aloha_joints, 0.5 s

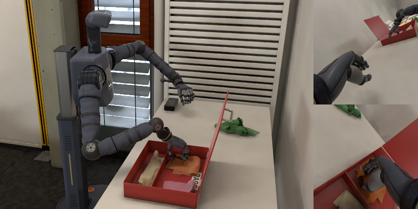R joints 5 40 -6 114 37 -70 9, 501 -303 826, 4 1 -100, 98 22 4, 38, tips 15 20 124, 21 73 125, 4 73 125, -12 74 122, -27 76 109. L joints 93 63 -126 91 15 36 68, 540 226 907, 16 -54 -83, -47 69 -55, 21, tips 15 -28 125, 21 -64 126, 4 -65 126, -13 -64 121, -28 -67 110. Torso joints 681. Base. Camera 482 -1882 1747, -5 92 -38, 100 6 0
[1.625, 1.105, -2.198, 1.595, 0.253, 0.621, 1.185, 0.22, 0.015, -0.028, 0.125, 0.021, -0.064, 0.126, 0.004, -0.065, 0.126, -0.013, -0.064, 0.121, -0.028, -0.067, 0.110, 0.086, 0.702, -0.111, 1.991, 0.654, -1.221, 0.150, 0.39, 0.015, 0.020, 0.124, 0.021, 0.073, 0.125, 0.004, 0.073, 0.125, -0.012, 0.074, 0.122, -0.027, 0.076, 0.109, 0.681, 0.000, 0.000, 0.000]

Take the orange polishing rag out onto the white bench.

[1.625, 1.105, -2.198, 1.595, 0.253, 0.621, 1.185, 0.22, 0.015, -0.029, 0.125, 0.021, -0.064, 0.126, 0.004, -0.065, 0.126, -0.013, -0.065, 0.121, -0.028, -0.067, 0.110, -0.038, 0.683, -0.033, 2.024, 0.631, -1.010, 0.113, 0.40, 0.015, 0.021, 0.124, 0.021, 0.073, 0.125, 0.004, 0.073, 0.125, -0.012, 0.074, 0.122, -0.027, 0.076, 0.109, 0.681, 0.000, 0.000, 0.000]
